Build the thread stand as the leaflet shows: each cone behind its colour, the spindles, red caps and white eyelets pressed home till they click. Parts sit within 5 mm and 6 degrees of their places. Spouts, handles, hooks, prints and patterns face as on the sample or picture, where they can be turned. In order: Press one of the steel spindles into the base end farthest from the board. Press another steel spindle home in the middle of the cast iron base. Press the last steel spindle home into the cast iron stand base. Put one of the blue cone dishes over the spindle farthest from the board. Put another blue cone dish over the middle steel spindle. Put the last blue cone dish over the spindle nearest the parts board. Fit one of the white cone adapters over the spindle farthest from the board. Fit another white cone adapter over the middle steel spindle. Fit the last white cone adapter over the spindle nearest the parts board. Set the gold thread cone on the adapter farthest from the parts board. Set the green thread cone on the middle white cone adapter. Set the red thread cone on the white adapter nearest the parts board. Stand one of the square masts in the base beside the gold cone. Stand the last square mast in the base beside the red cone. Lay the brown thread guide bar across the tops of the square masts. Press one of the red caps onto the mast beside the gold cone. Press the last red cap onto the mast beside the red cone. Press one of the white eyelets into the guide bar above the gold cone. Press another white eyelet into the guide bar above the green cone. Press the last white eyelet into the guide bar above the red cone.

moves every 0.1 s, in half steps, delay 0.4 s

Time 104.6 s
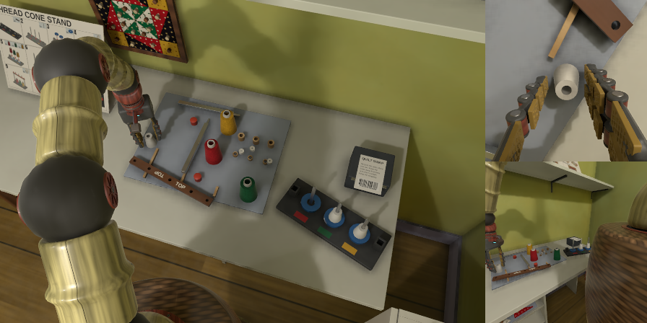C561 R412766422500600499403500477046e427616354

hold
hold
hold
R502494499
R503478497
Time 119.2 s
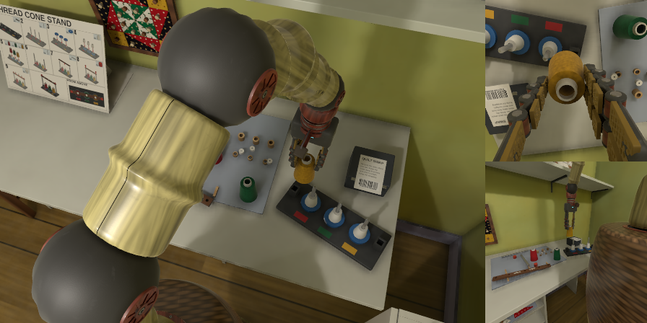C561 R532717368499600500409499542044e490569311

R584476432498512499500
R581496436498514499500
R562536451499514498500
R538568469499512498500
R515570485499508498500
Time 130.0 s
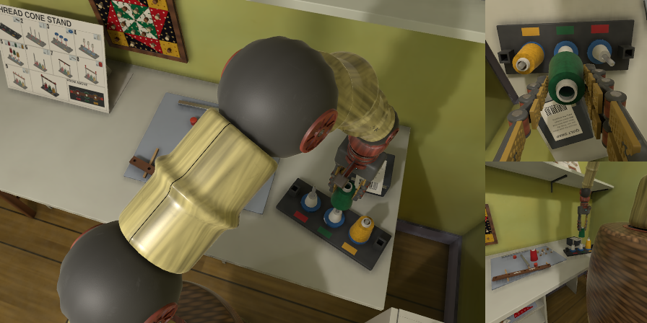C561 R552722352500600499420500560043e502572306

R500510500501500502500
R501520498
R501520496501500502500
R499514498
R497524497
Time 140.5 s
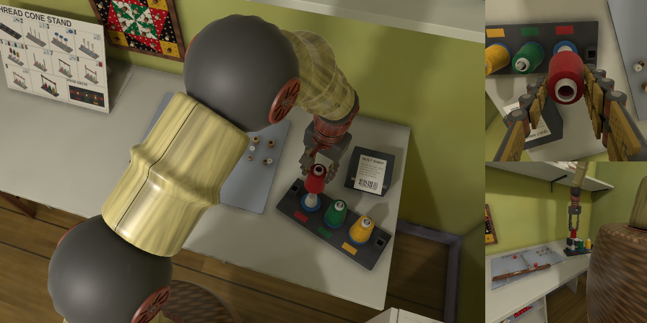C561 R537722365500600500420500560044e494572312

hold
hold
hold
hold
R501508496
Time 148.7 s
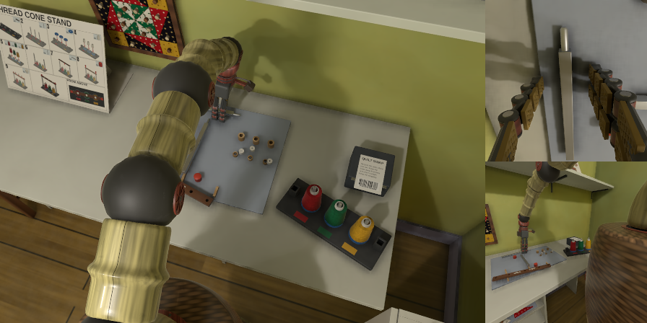C561 R470770451485599504472500404057e466639363

R499496498501500498460
R499496498501500498460
R498496499502498501460
hold
R499496498500500500500
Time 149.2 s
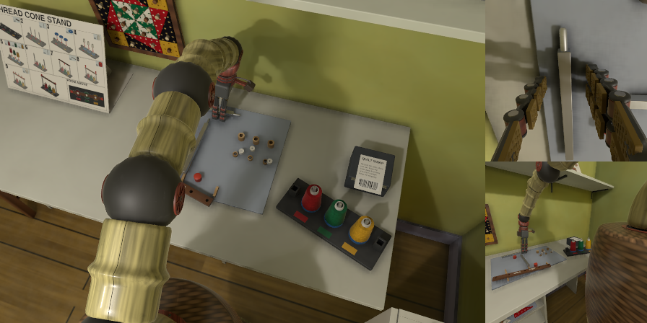C561 R470770451485599503472499404045e466639363

hold
hold
hold
R499492496
R499476496
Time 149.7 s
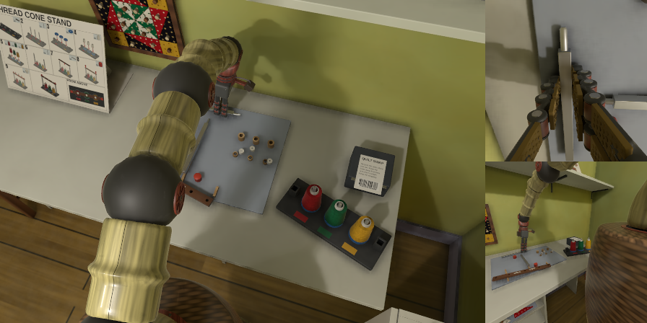C561 R470770451486599503472499404014e466640363

R503456490501500498500
R519440468493502494500
R537436442486504490500
R552440425481506486500
R559448417479508486500
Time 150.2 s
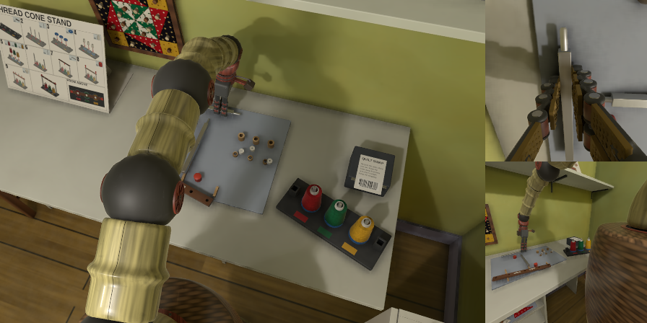C561 R470767451486599504472500404013e466638363

R562454412478508483500
R564452412478508481500
R562452412478508481500
R561452411479506479500
R563452410479506479500
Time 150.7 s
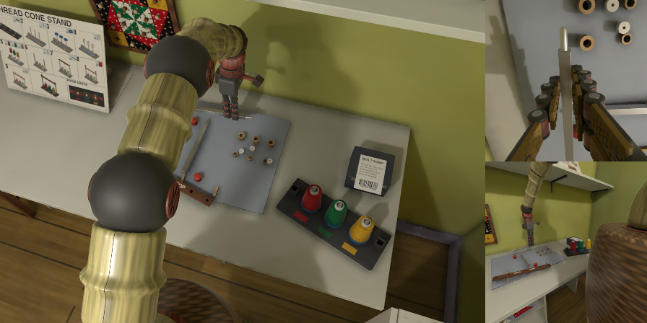C561 R482753434496600491467490406013e468620359

R563452410479508479500
R562452412479508478500
R562452412480506476500
R562452412482506476500
R561452411482508476500
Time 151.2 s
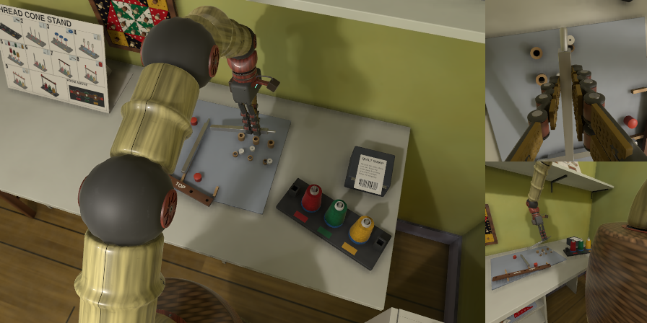C561 R499741411512596473459481411013e471606352

R562450412482508476500
R562452412484506477500
R562452412484506477500
R562450412484506475500
R562450412484506475500
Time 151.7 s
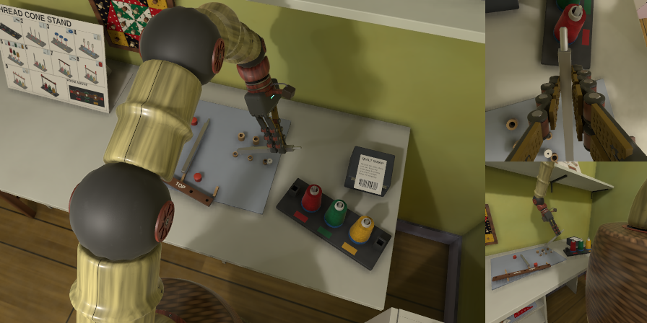C561 R515729388529586458449477417013e474596346

R564450414485506473500
R567450417485506473500
R569450418487506473500
R572448421489506472500
R575448428492506471500
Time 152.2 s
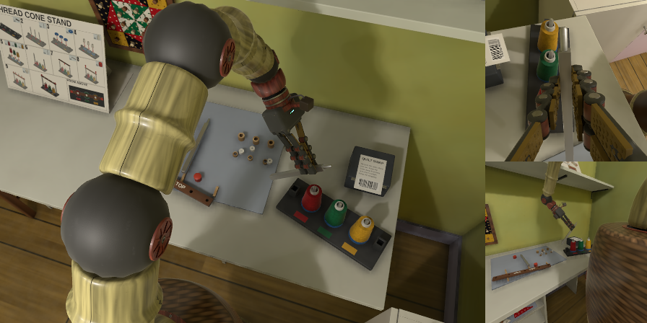C561 R531719368542573447441478423013e478589338

R579446433492506471500
R584448439494506471500
R589454448495506467500
R589470459495502467500
R573516471488494468500
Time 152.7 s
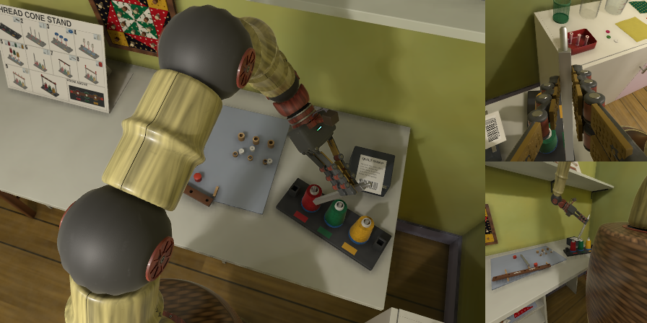C561 R552705346556554437431487428013e484584331

R551560481482488470500
R526588489480482476500
R512592495482480482500
R501576496487484488500
R497552495491490493500
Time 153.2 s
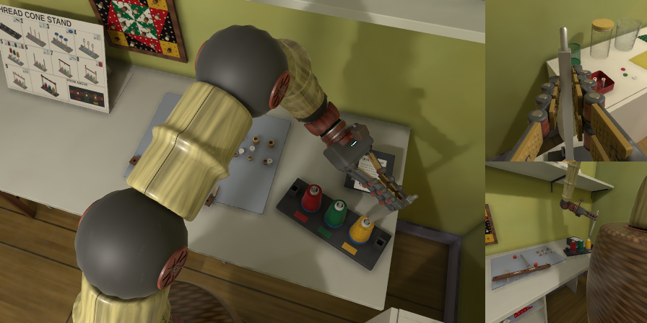C561 R573701335567533434429501429013e494589329

R497526495497494497500
hold
R499498498
hold
hold
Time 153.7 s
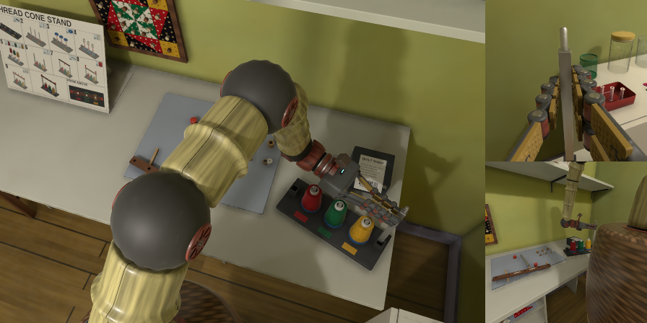C561 R576721334578515440439500421013e499613338

hold
R501506498
R502516499
R505516497
R504510495
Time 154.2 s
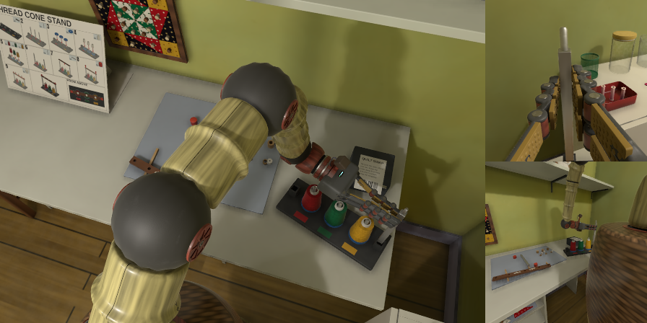C561 R576721334579515440439500420013e499615338

R499508496
R497508497500500500500
R499506498
hold
hold
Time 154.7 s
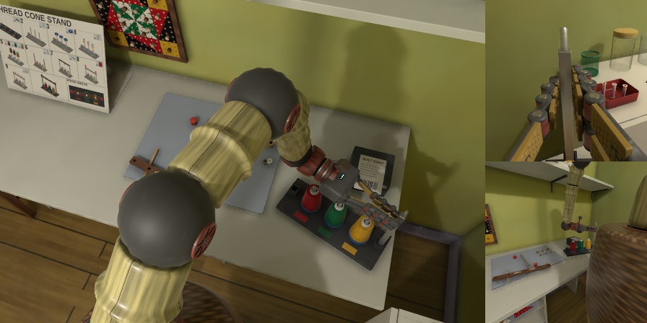C561 R577725334579515440439499420013e500618339

hold
hold
hold
R496494499
hold
hold
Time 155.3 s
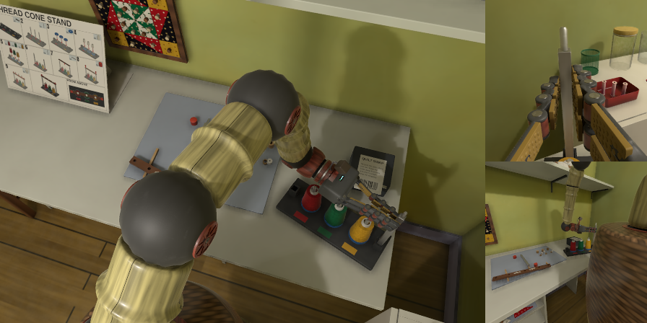C561 R577727334578515440439499421013e500620339

R499496498
hold
R499498498
R499508498
R499522498
R499526498
R499522498
R497516497
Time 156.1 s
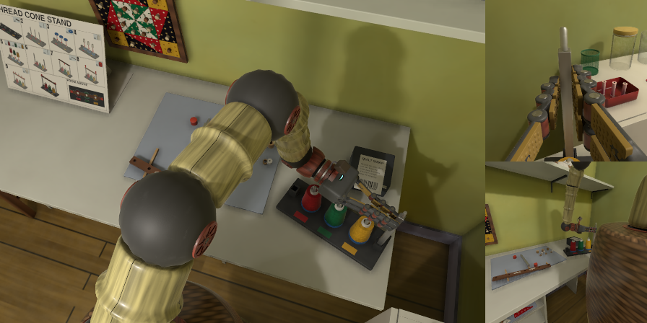C561 R577727334578515440439499421013e500620339

R497508497
R499502498
R499500498
hold
hold
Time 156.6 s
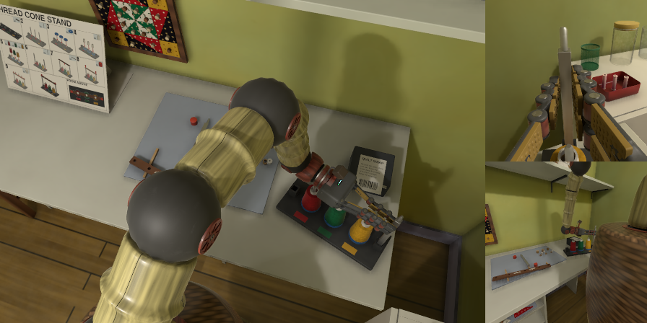C561 R577733334578515440439499421013e501626341

R499500498500500500519
hold
hold
hold
hold
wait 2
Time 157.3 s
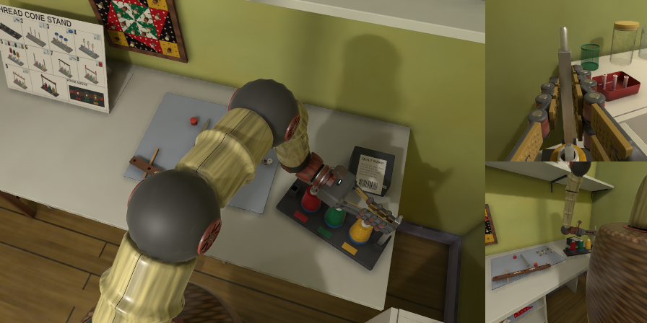C561 R577733334578515440439499421013e501627341

hold
R489494503
R475488514
R455478527498498506500
R436470534494496515500
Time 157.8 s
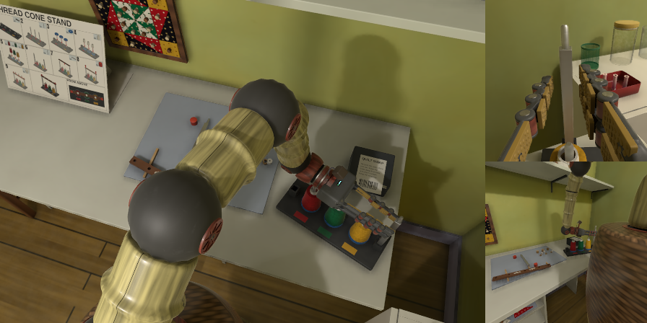C561 R577734334578515440439499421033e501627341

R428474536489492524500
R427488529485490529500
R430502526484492533500
R431510524486492535500
R431512524486492535500
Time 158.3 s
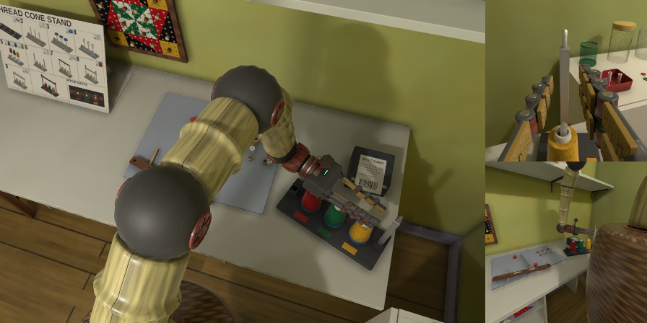C561 R569731339579517441441495420033e494622343

R429510523486492535500
R428510525486492534500
R426510525486490534500
R426510527488488536500
R427510529490488537500
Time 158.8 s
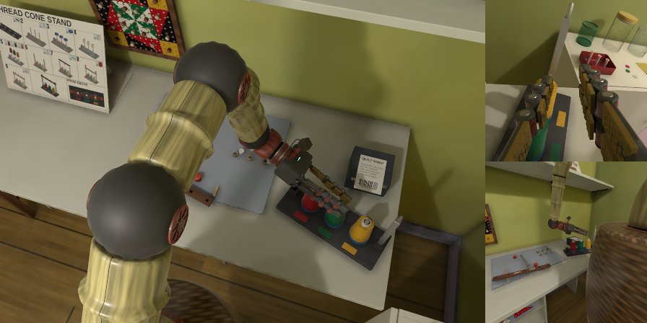C561 R548732348576534445455465417033e482612346

R429510530492488535500
R429512530492486535500
R430510534492484535500
R429510536494484536500
R429510538496484536500
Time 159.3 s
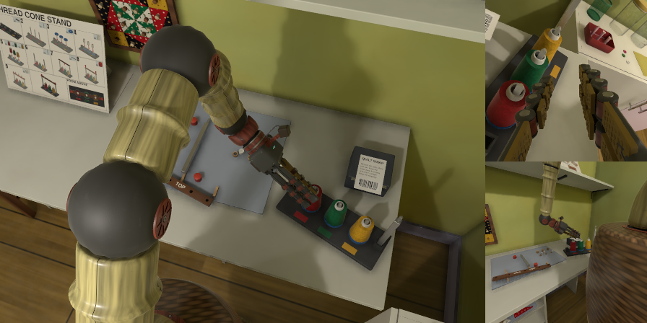C561 R529735356568551447478445419033e472605348

R429512538496484534500
R430510541498482535500
R432510543498480535500
R433510547501480534500
R434512550503480532500
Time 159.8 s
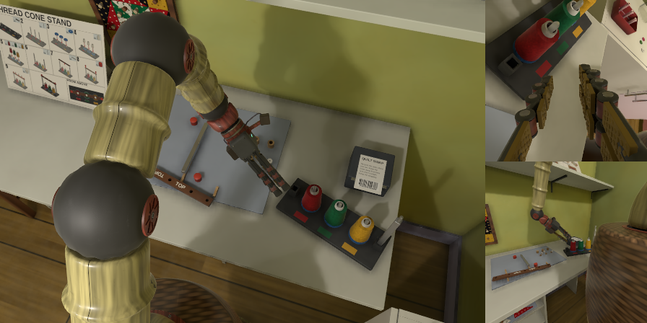C561 R510738366557567453509438422033e463600348

R436512550503478532500
R435510552505476533500
R435510554506476531500
R437510555508476529500
R437510559508474529500
